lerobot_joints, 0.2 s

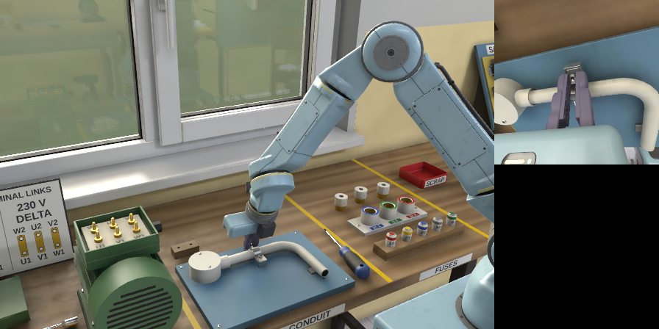R joints -32 37 14 114 -55 27 -99, 458 324 47, 28 4 -96, -3 -100 -5, 8. Torso joints 455. Base. Camera -311 760 651, 80 -43 -42, -47 -88 1
{"j1.pos": -32.3, "j2.pos": 36.8, "j3.pos": 13.7, "j4.pos": 113.7, "j5.pos": -55.4, "j6.pos": 26.9, "j7.pos": -98.5, "grip.pos": 11, "t1.pos": 455.0, "forward.pos": 0.0, "left.pos": 0.0, "turn_left.pos": 0.0}

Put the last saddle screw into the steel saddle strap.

{"j1.pos": -32.4, "j2.pos": 36.9, "j3.pos": 13.6, "j4.pos": 113.7, "j5.pos": -55.4, "j6.pos": 26.9, "j7.pos": -98.5, "grip.pos": 8, "t1.pos": 455.0, "forward.pos": 0.0, "left.pos": 0.0, "turn_left.pos": 0.0}
